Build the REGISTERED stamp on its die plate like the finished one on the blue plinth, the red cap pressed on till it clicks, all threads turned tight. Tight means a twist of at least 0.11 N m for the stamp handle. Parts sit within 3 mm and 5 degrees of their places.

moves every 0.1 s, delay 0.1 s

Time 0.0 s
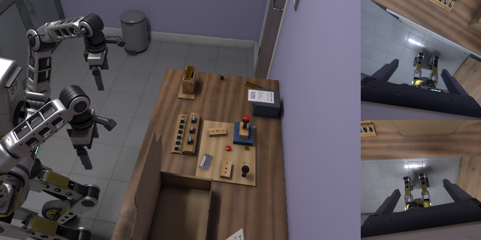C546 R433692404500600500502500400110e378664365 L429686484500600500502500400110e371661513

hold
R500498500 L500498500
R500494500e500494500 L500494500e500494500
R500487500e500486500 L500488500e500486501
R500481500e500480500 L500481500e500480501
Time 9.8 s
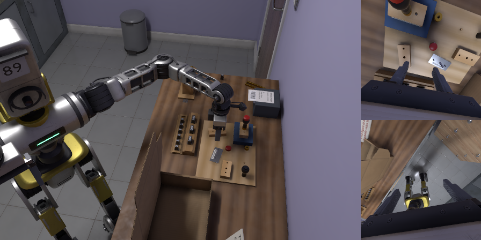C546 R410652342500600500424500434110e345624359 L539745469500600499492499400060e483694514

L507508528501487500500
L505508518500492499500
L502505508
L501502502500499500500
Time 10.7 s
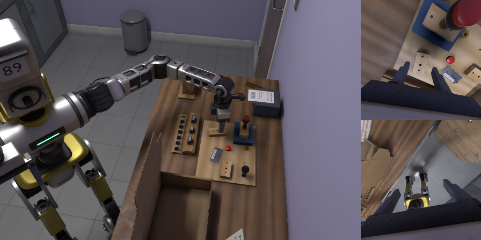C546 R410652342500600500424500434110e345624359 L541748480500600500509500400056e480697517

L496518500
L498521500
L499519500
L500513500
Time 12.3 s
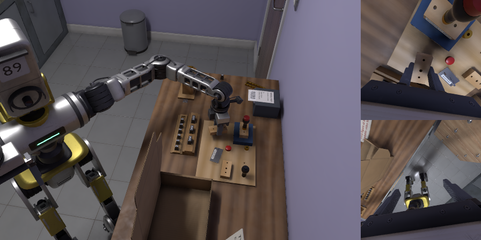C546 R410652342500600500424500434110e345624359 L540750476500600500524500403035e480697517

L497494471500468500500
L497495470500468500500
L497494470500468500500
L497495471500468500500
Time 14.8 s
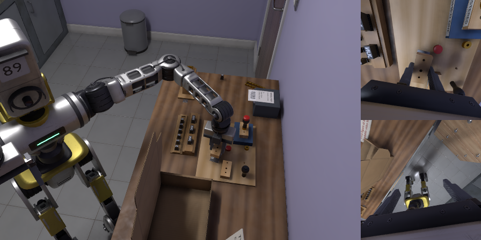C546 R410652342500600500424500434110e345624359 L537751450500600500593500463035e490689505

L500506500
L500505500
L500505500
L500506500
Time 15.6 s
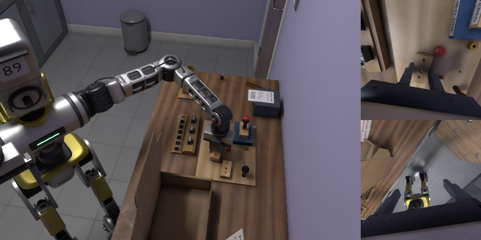C546 R410652342500600500424500434110e345624359 L537756450500600500593500463035e490689504

L500506500
hold
hold
L500500500
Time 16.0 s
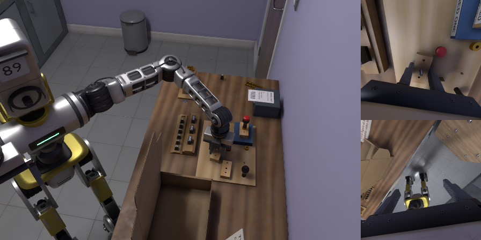C546 R410652342500600500424500434110e345624359 L537757450500600500593500463035e490689504

hold
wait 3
L500501500500500500514
hold
hold
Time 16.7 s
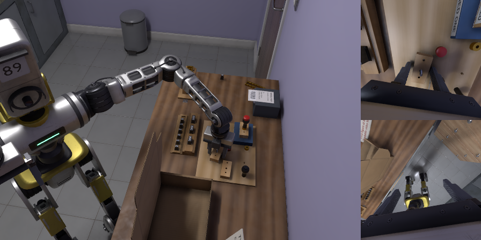C546 R410652342500600500424500434110e345624359 L537758450500600500593500463049e490689504

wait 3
L500495500
L500485500
L504476501500499500500
L510471502500498500500
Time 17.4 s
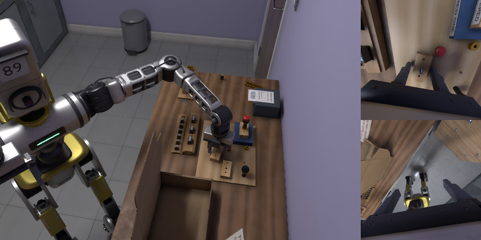C546 R410652342500600500424500434110e345624359 L537755450500600500593500463049e490689504

L521474505500496500495
L535484508500494500500
L545495511500492500492
L549500512500491500500
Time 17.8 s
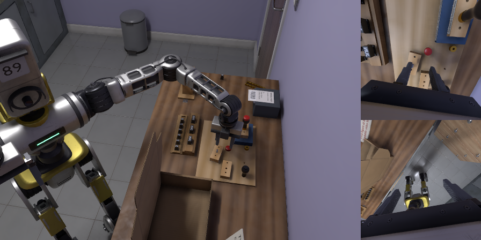C546 R410652342500600500424500434110e345624359 L546744453500600500595500469044e492687501

L546503511501491500500
L539508509501493499500
L528513506500495499500
L515516504
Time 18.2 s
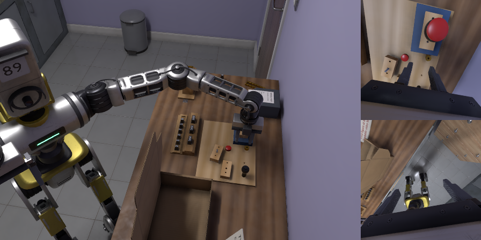C546 R410652342500600500424500434110e345624359 L565746457499600500598501481041e499685485

L506514502500499499497
L502507501500500499497
hold
hold
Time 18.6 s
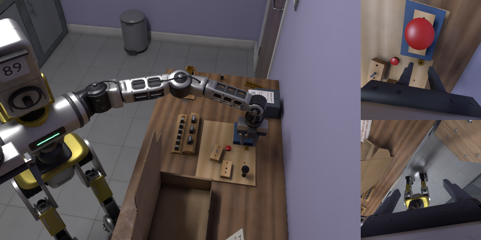C546 R410652342500600500424500434110e345624359 L569751458500600500599500483038e500688479

L500500500
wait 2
L500509500
L500517499
L500519499
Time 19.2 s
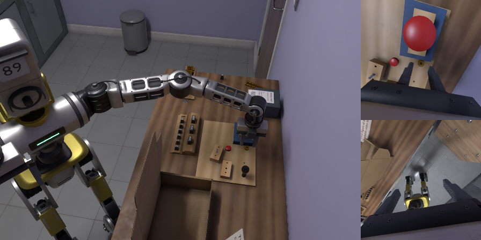C546 R410652342500600500424500434110e345624359 L569753458500600500599500483038e500688479

L500516500
L500509500
hold
L500500499
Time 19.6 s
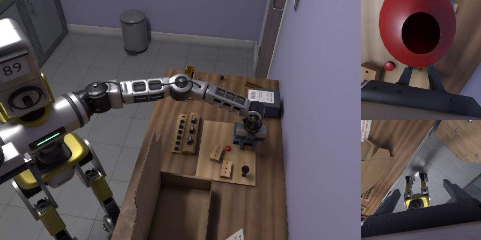C546 R410652342500600500424500434110e345624359 L569759458500600500599500483038e501691478

L500500500500500500462
hold
hold
L500500500
L500499500
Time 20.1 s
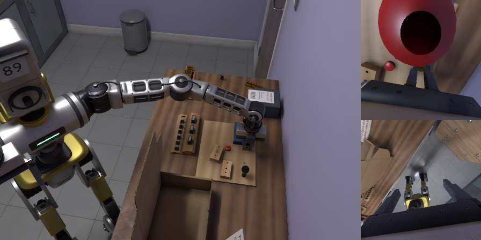C546 R410652342500600500424500434110e345624359 L569759458500600500599500483016e501691478

L499489500
L497479499500498500500
L486476496500493500500e496483520
L474480493500488500500
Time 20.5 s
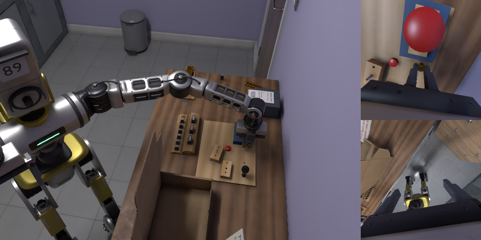C546 R410652342500600500424500434110e345624359 L568753458500600500599500486016e500689480

L465486492500484501500
L462491491500482501500
L460493489500481501500
L460493489500481500500
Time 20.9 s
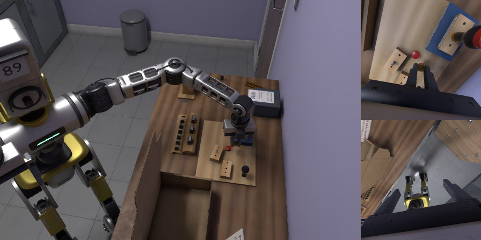C546 R410652342500600500424500434110e345624359 L553747454500600500600500510016e495685494

L463494490500482500500
L468497491500484501500
L480503494500490501500
L492507498
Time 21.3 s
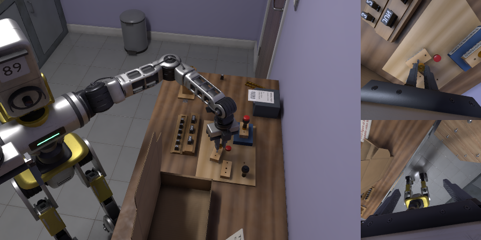C546 R410652342500600500424500434110e345624359 L538745450500600500594500534016e491688503

L498506500
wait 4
L500500500
hold
hold
L500501500
hold
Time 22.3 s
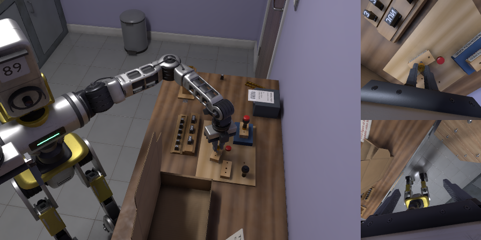C546 R410652342500600500424500434110e345624359 L537747450500600500594500535016e490688504

L500503500
L500505500
L500506500
L500505500
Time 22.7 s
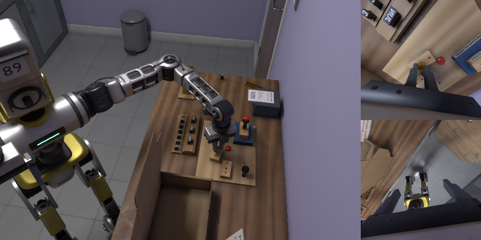C546 R410652342500600500424500434110e345624359 L537749450500600500594500535016e490689504

L500505500
L500506500
L500506500
L500506500
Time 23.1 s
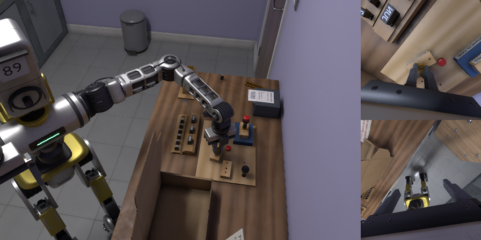C546 R410652342500600500424500434110e345624359 L537751450500600500594500535016e490689504

L500506500
L500504500
hold
hold
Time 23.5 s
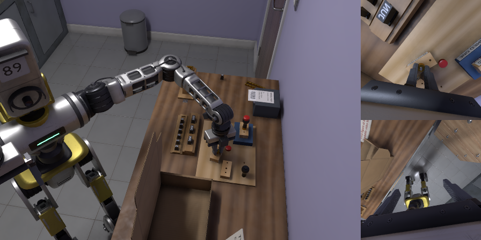C546 R410652342500600500424500434110e345624359 L537753450500600500594500535016e491689504

L499501500500500500515
hold
hold
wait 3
L501497500
